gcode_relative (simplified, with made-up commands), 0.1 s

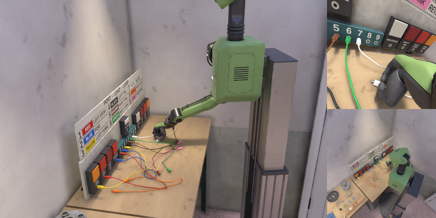R 380 -440 8, 20 10 -97, 67 -74 6, 0, tips 18 38 106, 19 56 107, 6 43 73, -10 40 66. Base. Camera 346 1152 877, 0 -92 -39, -100 2 -4

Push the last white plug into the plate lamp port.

G91 G1 X0.0 Y0.0 Z0.0 A0.0 B0.0 C0.0 S9.4
